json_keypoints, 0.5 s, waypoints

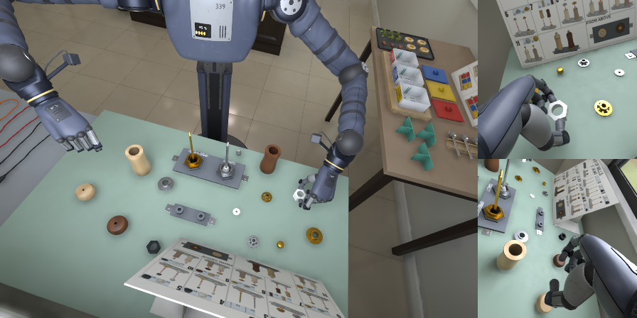R 471 -302 193, 0 0 -100, 64 77 0, 21, tips 17 22 106, 17 72 108, 6 43 74, -10 40 66, -22 39 59. L 544 294 54, -6 -40 -91, -99 15 0, 16, tips 17 -24 107, 17 -67 108, 6 -44 63, -10 -41 57, -22 -41 52. Base. Camera 847 41 711, -55 8 -83, 1 100 9
{"right": {"points": [470.9, -301.7, 312.7, 457.7, -317.5, 192.7, 483.8, -286.3, 192.6], "thumb": [16.9, 22.0, 106.3], "index": [16.8, 71.9, 108.0], "middle": [6.4, 43.5, 74.3], "ring": [-9.7, 40.0, 66.0], "little": [-21.5, 38.8, 59.3]}, "left": {"points": [551.5, 342.5, 164.0, 526.5, 297.2, 54.2, 562.4, 291.7, 54.3], "thumb": [17.1, -24.4, 107.0], "index": [17.2, -66.9, 107.7], "middle": [6.1, -44.4, 62.8], "ring": [-10.1, -41.5, 56.6], "little": [-21.7, -41.1, 51.6]}, "base": [0.0, 0.0, 0.000]}

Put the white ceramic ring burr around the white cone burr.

{"right": {"points": [471.0, -301.8, 312.5, 457.8, -317.6, 192.6, 484.0, -286.4, 192.5], "thumb": [16.8, 22.1, 106.3], "middle": [6.4, 43.5, 74.4], "little": [-20.6, 38.8, 58.5]}, "left": {"points": [530.9, 254.6, 238.5, 500.8, 214.3, 129.1, 520.2, 205.5, 129.1], "thumb": [16.6, -31.0, 104.2], "index": [18.5, -58.1, 104.1], "middle": [6.1, -44.6, 62.3], "ring": [-10.1, -43.5, 55.6], "little": [-21.7, -42.1, 50.6]}, "base": [0.1, 0.0, 0.000]}
